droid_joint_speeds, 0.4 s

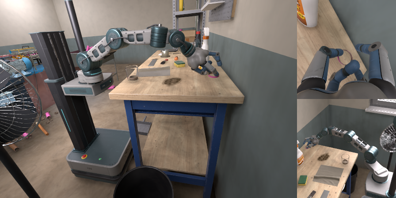R joints 41 -29 57 43 -31 33 84, 879 -107 970, 69 29 -67, 37 -93 -2, 37, tips 0 -26 158, 48 0 158, 0 30 162, 23 0 105. Torso joints 540. Camera 747 -875 1195, -24 86 -44, 97 23 -8

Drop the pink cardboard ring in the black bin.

[0.32, -0.07, -0.26, 0.29, -0.08, -0.02, 0.06, 0.86, 0.000, 0.000, 0.000, 0.000, 0.000, 0.000, 0.000, 0.000, 0.000, 0.000, 0.000, 0.000, 0.000]
